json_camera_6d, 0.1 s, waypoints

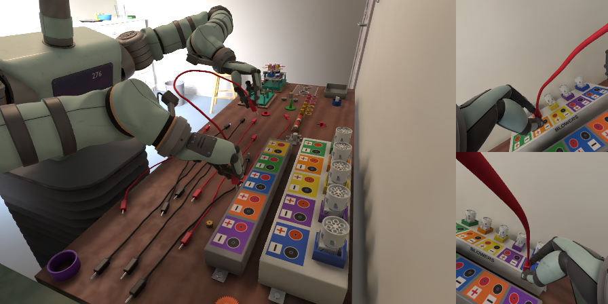R 10 39 468, 35 58 73, 88 5 -47, 2, tips 11 30 105, 14 49 107, 5 38 53. L 57 -118 634, 22 97 5, -87 18 46, 2, tips 13 -29 104, 14 -49 106, 5 -38 53. Base. Camera 437, -1 -86 -51
{"right": {"position": [0.010, 0.039, 0.468], "rotation": [0.312, -0.810, 0.496, 0.883, 0.054, -0.466], "gripper": 0.002, "thumb": [0.011, 0.030, 0.105], "index": [0.014, 0.049, 0.107], "middle": [0.005, 0.038, 0.053]}, "left": {"position": [0.057, -0.118, 0.634], "rotation": [-0.441, 0.141, -0.886, -0.870, 0.176, 0.461], "gripper": 0.002, "thumb": [0.013, -0.029, 0.104], "index": [0.014, -0.049, 0.106], "middle": [0.005, -0.038, 0.053]}, "base": [0.000, 0.000, 0.000]}

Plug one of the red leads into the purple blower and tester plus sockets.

{"right": {"position": [0.021, 0.096, 0.490], "rotation": [0.344, -0.880, 0.326, 0.897, 0.207, -0.390], "gripper": 0.000, "thumb": [0.014, 0.041, 0.101], "index": [0.015, 0.038, 0.103], "middle": [0.005, 0.038, 0.053]}, "left": {"position": [0.057, -0.072, 0.644], "rotation": [-0.428, 0.044, -0.902, -0.890, 0.151, 0.430], "gripper": 0.000, "thumb": [0.014, -0.038, 0.102], "index": [0.015, -0.040, 0.103], "middle": [0.005, -0.038, 0.053]}, "base": [0.001, 0.000, 0.000]}
